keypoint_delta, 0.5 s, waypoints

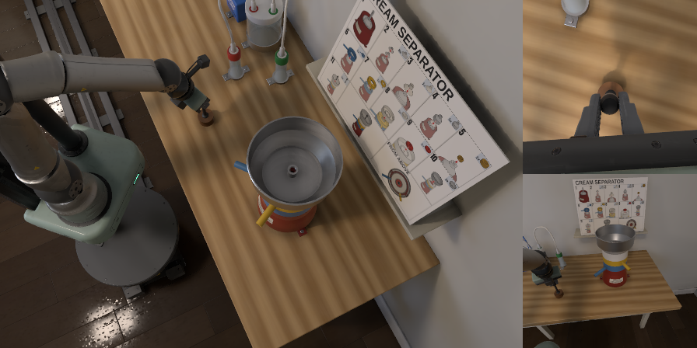R -175 1042 601, 24 94 24, 71 0 -70, 21. Base. Camera 1934, -1 94 35, 100 1 0

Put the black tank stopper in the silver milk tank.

R509440490517500486487500514 B500500500
